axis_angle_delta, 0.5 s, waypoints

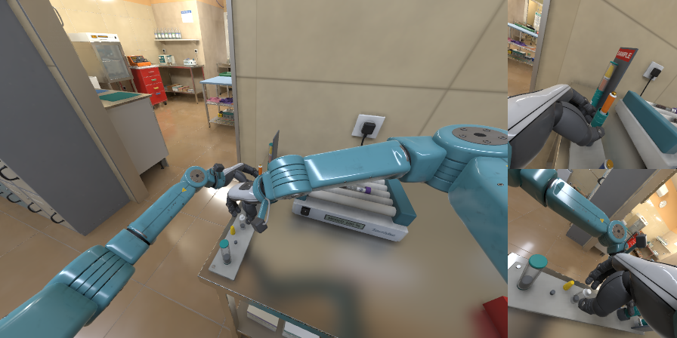R 475 -35 66, 6 2 -100, 76 64 6, 29, tips 15 25 125, 24 68 126, 7 69 125. L 620 -113 58, -28 -86 -43, -95 31 0, 15, tips 15 -31 124, 21 -60 125, 4 -61 125. Base. Head -10 36. Camera 173 -15 449, 79 -14 -59, -17 -99 0

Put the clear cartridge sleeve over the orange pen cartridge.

right position: -0.1 0.0 -1.5; rotation: -0.40 0.92 0.00 3.6; gripper: 2.9; thumb: 0.0 0.0 0.0; index: 0.0 0.0 0.0
left position: 0.0 0.0 0.0; gripper: 0.0; thumb: 0.1 -1.2 -0.4; index: -0.1 0.9 -0.3; middle: 0.0 0.4 -0.2
base: 0.0 0.0 0.0
